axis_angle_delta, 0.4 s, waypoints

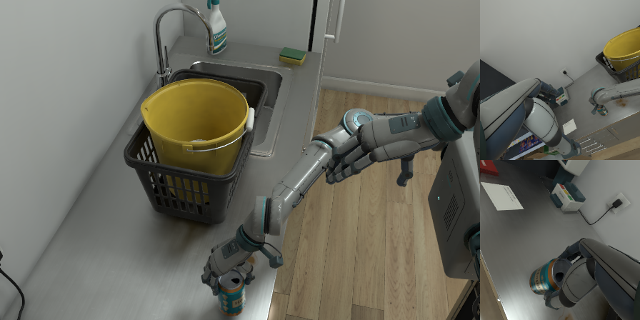R 618 186 97, -10 -3 -99, 94 34 -10, 63, tips 15 8 122, 21 85 123, 4 86 123, -13 81 120, -27 82 106. L 392 250 549, 13 0 -99, -99 0 -13, 93, tips 15 10 122, 21 -103 119, 4 -105 123, -13 -106 119, -28 -102 98. Camera 537 826 1100, 7 -72 -69, -99 -10 1

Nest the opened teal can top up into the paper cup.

right position: 0.2 -0.7 5.5; rotation: -0.02 -0.07 -1.00 1.0; gripper: 4.5; thumb: 0.0 0.7 -0.1; index: 0.0 -0.7 0.0; middle: 0.0 -0.5 0.0; ring: 0.0 -0.4 0.0; little: 0.0 -0.4 0.1
